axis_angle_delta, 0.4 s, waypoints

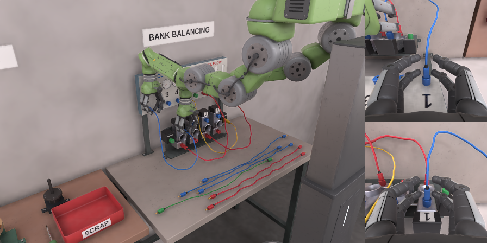R 549 160 942, -2 0 -100, -4 100 0, 24, tips 19 -20 146, 18 19 146, -18 19 146, -18 -19 146. L 646 288 1058, -2 0 -100, 4 100 0, 23, tips 19 20 146, 18 -19 146, -18 -19 147, -18 19 147. Base. Camera -443 892 1590, 73 -52 -43, -59 -81 -3

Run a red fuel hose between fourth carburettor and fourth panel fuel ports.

right position: -2.1 0.0 2.1; rotation: -0.30 -0.95 0.04 0.2; gripper: 2.4; thumb: 0.0 0.0 0.1; index: 0.0 0.1 0.0; middle: 0.0 0.0 0.1; ring: 0.0 -0.1 0.1
left position: -2.0 0.0 2.1; gripper: 2.4; thumb: 0.0 -0.1 0.0; index: 0.0 -0.1 0.0; middle: 0.0 0.0 0.0; ring: 0.0 0.0 0.0
base: -0.1 0.0 0.1
